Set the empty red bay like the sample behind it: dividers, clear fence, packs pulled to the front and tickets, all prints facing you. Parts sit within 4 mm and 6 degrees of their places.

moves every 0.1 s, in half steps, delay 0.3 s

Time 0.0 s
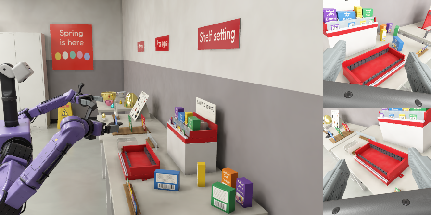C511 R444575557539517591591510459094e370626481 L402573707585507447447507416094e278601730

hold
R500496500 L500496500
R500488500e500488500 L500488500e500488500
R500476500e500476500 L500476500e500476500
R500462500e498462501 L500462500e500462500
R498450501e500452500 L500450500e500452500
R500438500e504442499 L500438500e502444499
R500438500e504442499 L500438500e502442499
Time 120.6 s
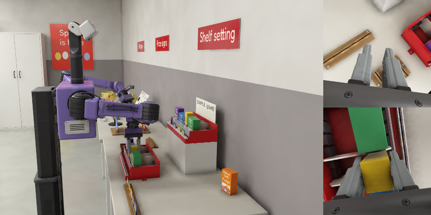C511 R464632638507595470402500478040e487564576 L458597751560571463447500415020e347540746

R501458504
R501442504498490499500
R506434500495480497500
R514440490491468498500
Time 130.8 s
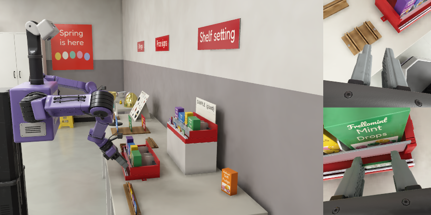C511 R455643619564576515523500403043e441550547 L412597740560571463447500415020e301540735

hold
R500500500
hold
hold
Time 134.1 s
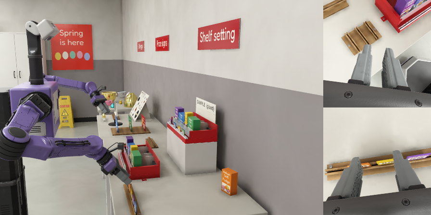C511 R465636557565575516523500403049e379572486 L412597740560571463447500415020e301540735

hold
hold
hold
R505518503
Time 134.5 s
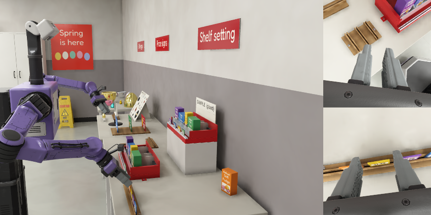C511 R466636554565574515523500403049e374574486 L412597740560571463447500415020e301540735

R512534505
R514542506
R513540502
R509536502
R506534500
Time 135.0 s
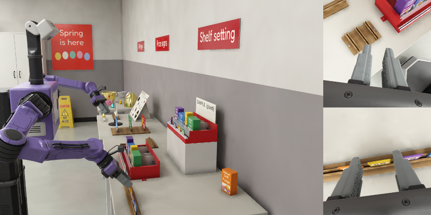C511 R467639554565574515522500403049e377573486 L412597740560571463447500415020e301540735

R504532501
R504528501e510514505
R504520501
hold
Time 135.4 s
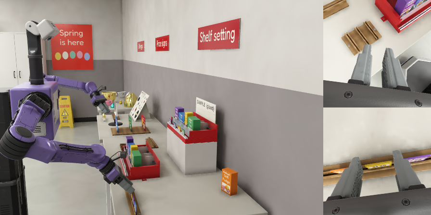C511 R469645554565574515522500403049e383572487 L412597740560571463447500415020e301540735

hold
hold
hold
R500500500500498500496
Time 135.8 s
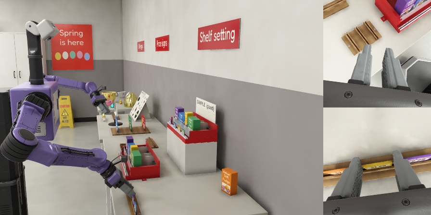C511 R469649555565574515522500403049e384574488 L412597740560571463447500415020e301540735

hold
R500500500500500500496
hold
R500500500500500500496
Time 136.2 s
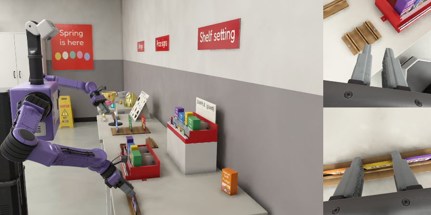C511 R469649555565574515523500403045e384574488 L412597740560571463447500415020e301540735

hold
R499488498
R499468498e513460496
R496444516e528440496
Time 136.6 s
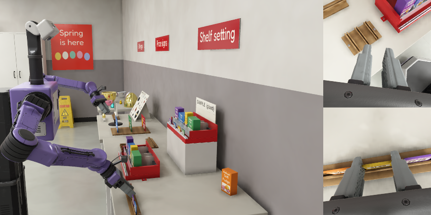C511 R469649555565574515523500403043e384574488 L412597740560571463447500415020e301540735

R490428545e556416505
R484428573e601384525
R480442595e634370553
R476460611e646388581
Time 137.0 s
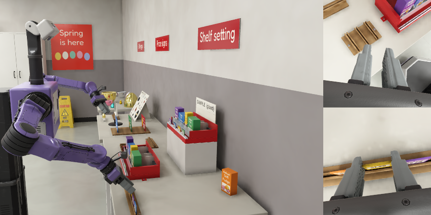C511 R469643555565574515523500403043e386568487 L412597740560571463447500415020e301540735

R474476624
R469484632
R469488636
R467490637
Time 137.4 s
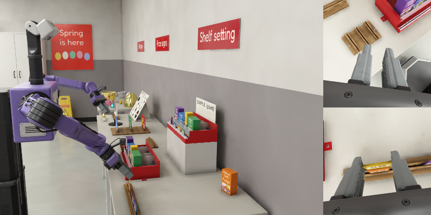C511 R466634571566574515523499403043e405549494 L412597740560571463447500415020e301540735

R469490638
R469490636
R469492636
R468494634
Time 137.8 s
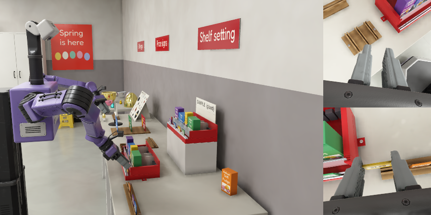C511 R461632593565574515523500403043e427541515 L412597740560571463447500415020e301540735

R468502634
R469512630
R473530616
R477542594
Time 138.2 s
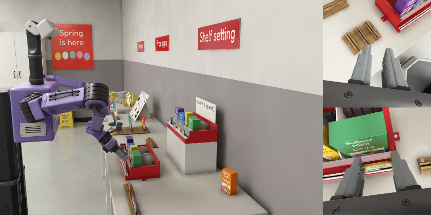C511 R456630616565574515523500403043e438541539 L412597740560571463447500415020e301540735

R486548560
R492540531
R499526511
hold
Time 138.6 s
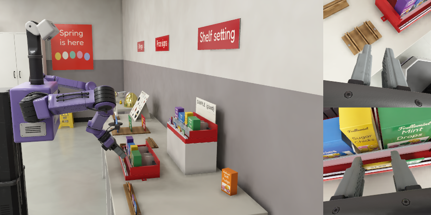C511 R451636635565574515523500403043e441546561 L412597740560571463447500415020e301540735

hold
R499500498
hold
hold
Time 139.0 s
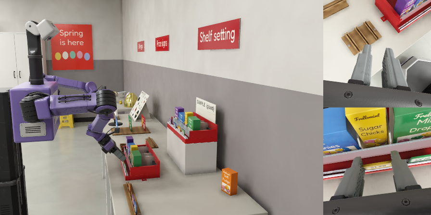C511 R450640638565574516523500403043e441551566 L412597740560571463447500415020e301540735

R502502499
R504506499
R506510498
R506512498
R504512499
R502512499
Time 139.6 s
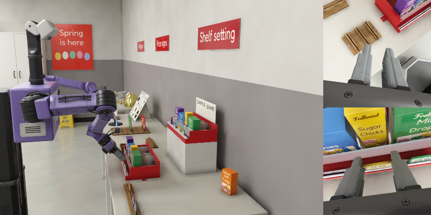C511 R451640638565574516523500403043e441551566 L412597740560571463447500415020e301540735

R500512500
R500512500
R500510500
R500510500
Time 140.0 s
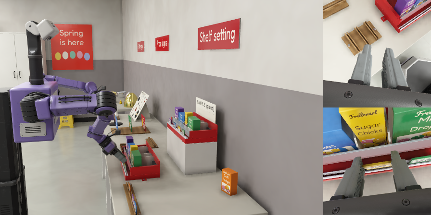C511 R451642637565574515523500403043e441552566 L412597740560571463447500415020e301540735

R500508500
hold
hold
hold
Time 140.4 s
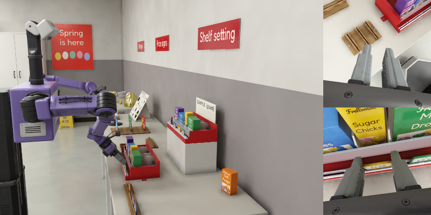C511 R451644637565574515523500403043e441554566 L412597740560571463447500415020e301540735

R499500498500500500510
R498496499500500500506
R493480498
R488460493e498466494
R485444477
